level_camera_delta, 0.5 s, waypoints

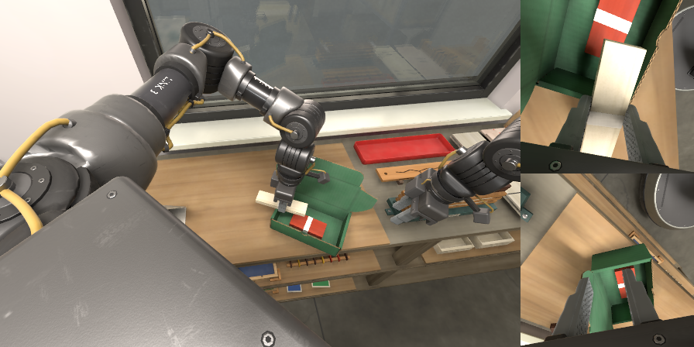R 340 528 295, -23 97 11, -44 0 -90, 34. L 70 610 374, -4 100 -1, -32 -2 -95, 36. Base. Head 38 52. Camera 742, 0 78 62, 100 0 0

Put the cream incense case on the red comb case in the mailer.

R500500500 L591527479502514499490 B500500500
